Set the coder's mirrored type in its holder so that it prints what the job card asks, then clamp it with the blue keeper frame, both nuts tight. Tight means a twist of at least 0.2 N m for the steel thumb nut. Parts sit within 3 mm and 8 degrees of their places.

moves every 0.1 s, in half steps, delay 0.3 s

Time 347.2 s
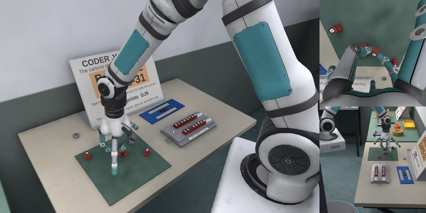C533 R472635395500600500401500514084t500484646i612464629m510514648r431595629l388464629e531495360

R564494514498426499500
R562498515500430500500
R556500514499436502500
R542508510500452500500
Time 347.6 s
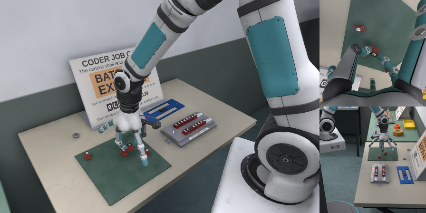C533 R485633398500600499407499464084t500484647i612464629m510514648r431595629l388464629e538491360

R526512506500468500500
R515508501500484500500
hold
hold
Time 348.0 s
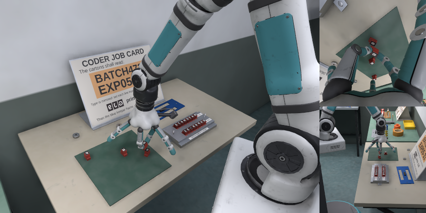C533 R495634400499600498431498428084t500484647i612464629m510514648r431595629l388464629e542490361

hold
hold
hold
hold
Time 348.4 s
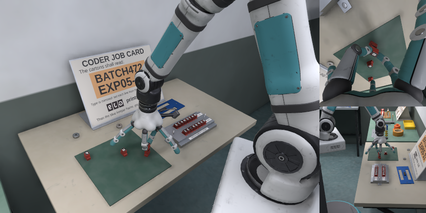C533 R496635400499600498432498427084t500484647i612464629m510514648r431595629l388464629e542490361

R503510504497502501500
R504520504495502502500
R503526504
R502526501499500502500
R503534499t500499500
R503542499
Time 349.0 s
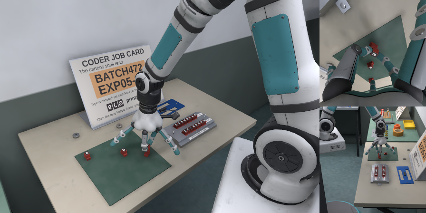C533 R496637401499600496431496427084t500485646i612464629m510514647r431595629l388464629e540491364

R503542499
hold
hold
Rt500498500m501501500
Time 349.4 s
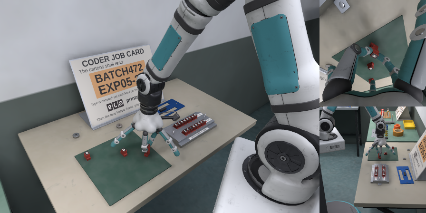C533 R496638401498600496432495427084t500485645i612464629m510515646r431595629l388464629e539492365

hold
Rt500498500m501502501
Rt500495502m500499501
Rt500493503m500498500
R501508498t500495502
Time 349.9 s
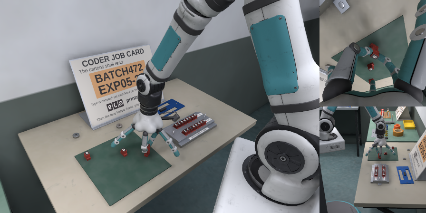C533 R496639401498600496432495427085t500486642i612464629m511517644r431595629l388464629e539493365

Rt500497502m500499500
hold
hold
hold
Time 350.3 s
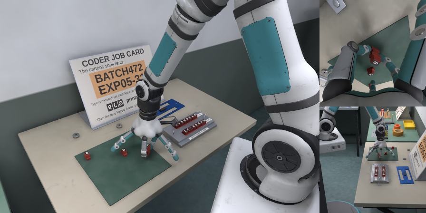C533 R496643401498600496431496427090t500478646i612464629m511517645r431595629l388464629e537494367

Rt500498500m502502501
hold
Rt500497500
Rt500497500m502502500
hold
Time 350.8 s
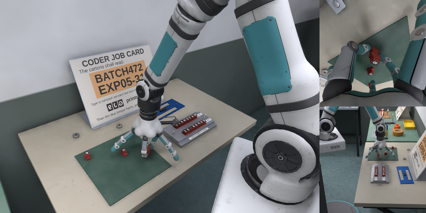C533 R496643401498600496431496427092t500476647i612464629m513518646r431595629l388464629e537494367

Rm502502500
Rm502502501
Rm501502501
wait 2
R501498498505498498500
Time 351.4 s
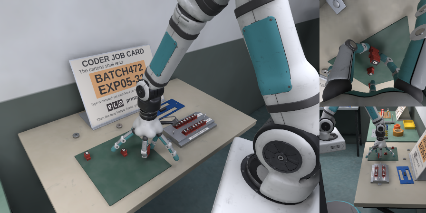C533 R496643401498600496431496427097t500474647i612464629m515521647r431595629l388464629e537494367

R498498495509498495500
R498496495506498496500
R501492498
R503486499
R503482499
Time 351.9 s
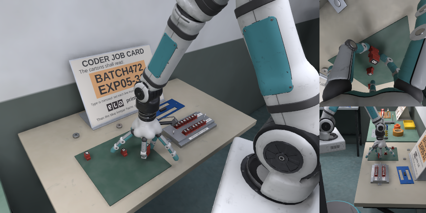C533 R496643400500600500432500426097t500473647i612464629m515521647r431595629l388464629e536494365

R502480501
R502478501
R503482499
R503484499
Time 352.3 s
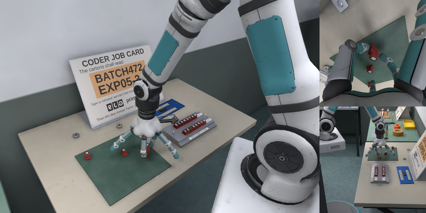C533 R496639400500600500432500426097t500473647i612464629m515521647r431595629l388464629e539492363

hold
R502494501
hold
hold
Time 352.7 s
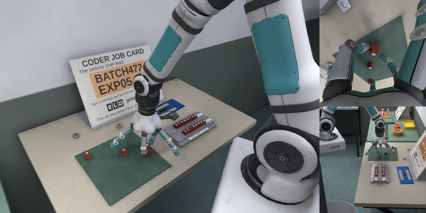C533 R496636400500600500432500426097t500473647i612464629m515521647r431595629l388464629e540491362

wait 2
Rt500502500m499499500
hold
Rt500502500
Rt500503500m499499500
Rm499499500
Rm499499500
Rm499499500
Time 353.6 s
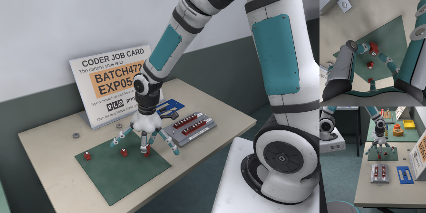C533 R496636400500600500432500426095t500476647i612464629m514520647r431595629l388464629e541491362

Rm499498500
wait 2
Rt500502500m499499500
Rm499499500
Rt500502500m499499500
Rt500502500m499499500
Rt500502500m499499500
Rt500502500m499499500
Rt500502500m499499500
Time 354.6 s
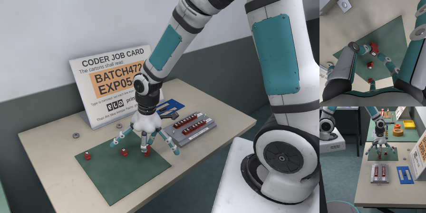C533 R496636400500600500432500426088t500481647i612464629m512517647r431595629l388464629e541491362

Rt500502500m499498500
Rt500502500
hold
Rm499499500
hold
Rm499499500
hold
Rm499498500
hold
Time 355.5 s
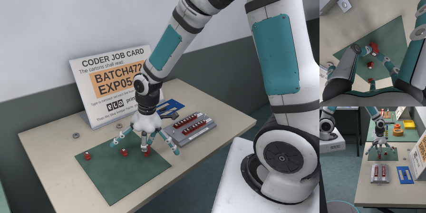C533 R496636400500600500432500426085t500483647i612464629m510515647r431595629l388464629e541491362

hold
hold
R503496499t500501500m500498500
R503476499
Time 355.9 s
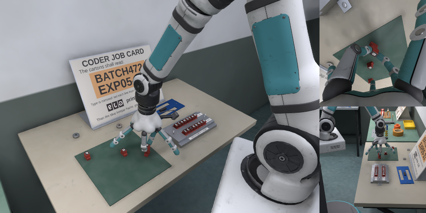C533 R496636400500600500432500426085t500483647i612464629m510514647r431595629l388464629e541491362

R498458499500502500500t500502499
R486460497502520501500
R470476492500540500500
R454494489499556502500
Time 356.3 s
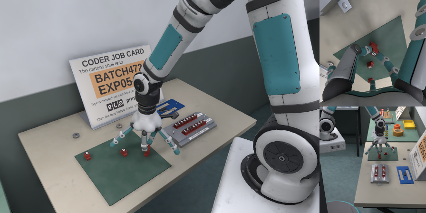C533 R496633400500600500432500427085t500483647i612464629m510514648r431595629l388464629e543489359

R444504488499568502500
R437508487500574500500
R438510485498576499500
R444510486499572502500
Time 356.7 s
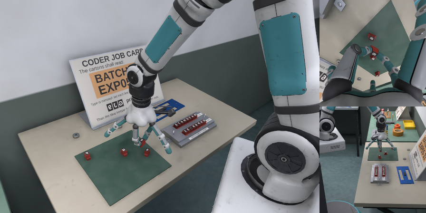C533 R488629398500600500412500452084t500484647i612464629m511514648r431595629l388464629e540490358

R450512489499564502500
R462514490499548502500
R476518495499530502500
R490510497500514500500
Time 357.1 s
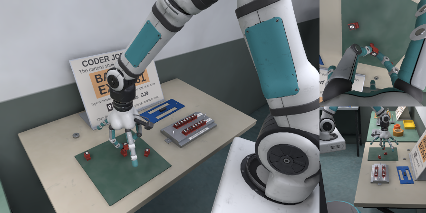C533 R475632395500600500400500505084t500484647i612464629m511514648r431595629l388464629e532494359

R500502500
R502498501501500503500
hold
hold
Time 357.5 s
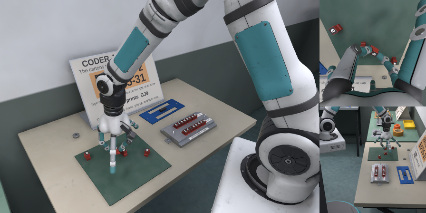C533 R470635394501600500403501524084t500484647i612464629m511514648r431595629l388464629e528496360

hold
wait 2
R506504501499506506500
R508510502498510513500
R508518502499508511500
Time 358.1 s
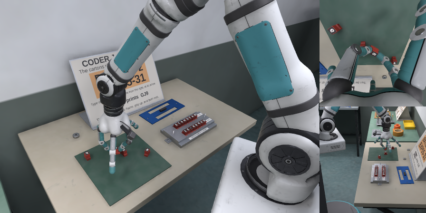C533 R470635394500600500403500524084t500484647i612464629m511514648r431595629l388464629e529496360

R504524502
R503528499
R502524501
R503514499
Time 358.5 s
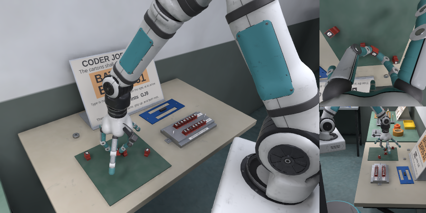C533 R471638395493600499405494529084t500484647i612464629m511514648r431595629l388464629e529496362

hold
hold
hold
Rt500498500m500502500
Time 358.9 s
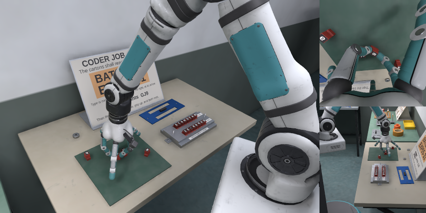C533 R470642395493600499405494529084t500484647i612464629m511514648r431595629l388464629e527498363

hold
Rt500498500m500502500
Rt500498500m501501500
Rt500498500m501501500
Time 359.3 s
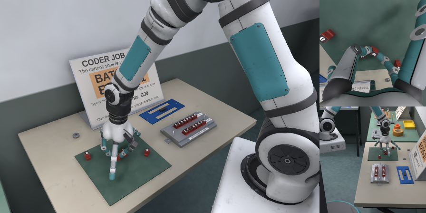C533 R470642394493600500405494529085t500483647i612464629m511515648r431595629l388464629e527498363

Rm502501500
Rt500498500
Rt500497500m501501500
Rm501501500
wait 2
R502478501
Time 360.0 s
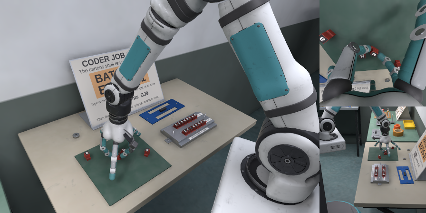C533 R471642394493600500405494529091t500478647i612464629m513517648r431595629l388464629e527498363

R504458502
R514452512
R527458522m500500499
R528468525
R524480519
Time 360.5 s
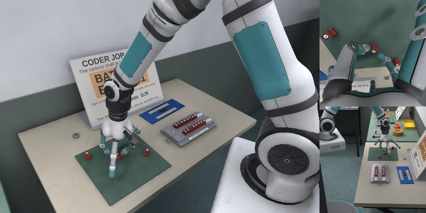C533 R471637395493600500405494529092t500477647i612464629m513517648r431595629l388464629e531495361

R514490512m499499499
R507496504
hold
hold
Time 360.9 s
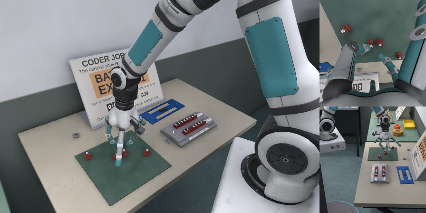C533 R476631399493600499405494529091t500477647i612464629m513517647r431595629l388464629e536492360

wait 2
Rt500497502m502503502r500499501
Rt500481506m512516506r504494506
Rt500457506i501500500m526536506r510486512l499500500
Rt500445500m533546500r514481515
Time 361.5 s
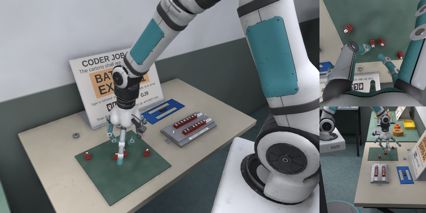C533 R476631399493600499405494529091t500477647i612464629m512516647r431595629l388464629e536492360

Rt500456495m529540495r512483512
Rt500472493m518525493
hold
hold
